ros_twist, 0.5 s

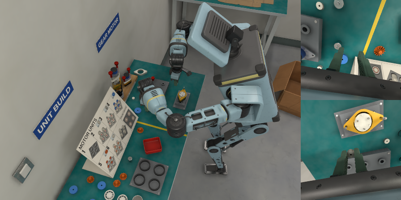R 392 -67 114, 0 0 -100, 21 98 -1, 17. L 552 138 103, 0 0 -100, 21 98 0, 34. Base. Camera 364 1060 1395, 11 -60 -79, -99 -13 -4

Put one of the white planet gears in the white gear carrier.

right_twist: {linear: {x: -0.056, y: 0.089, z: -0.009}, angular: {x: 0.00, y: 0.00, z: 0.01}}
right_gripper: {position: 0.013}
left_twist: {linear: {x: 0.000, y: 0.000, z: 0.000}, angular: {x: 0.00, y: 0.00, z: 0.00}}
left_gripper: {position: 0.034}
cmd_vel: {linear: {x: 0.000, y: 0.000}, angular: {z: 0.000}}
